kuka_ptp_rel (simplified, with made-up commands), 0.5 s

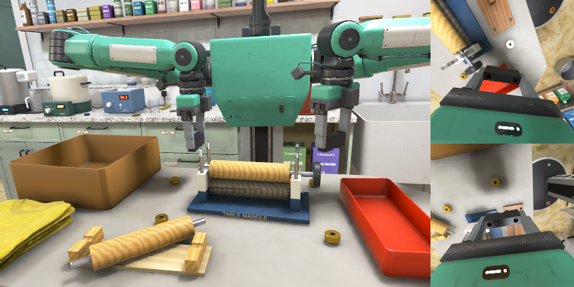R joints 107 45 -100 130 -79 84 -1, 422 -157 127, -1 0 -100, -99 10 1, 74. L joints 103 46 -94 122 -80 90 121, 470 171 143, 0 0 -100, -71 70 0, 74. Torso joints 607. Base. Camera 1138 32 334, -94 -18 -29, -17 98 -5

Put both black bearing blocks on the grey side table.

R: PTP_REL {A1 -7.84, A2 0.70, A3 -7.20, A4 3.72, A5 -13.51, A6 -5.66, A7 4.05}
R: GRIP(63.4)
L: PTP_REL {A1 -7.20, A2 10.67, A3 -4.48, A4 9.06, A5 -10.32, A6 -4.72, A7 -26.13}
L: GRIP(63.4)
SET_torso({t1 -1.2})
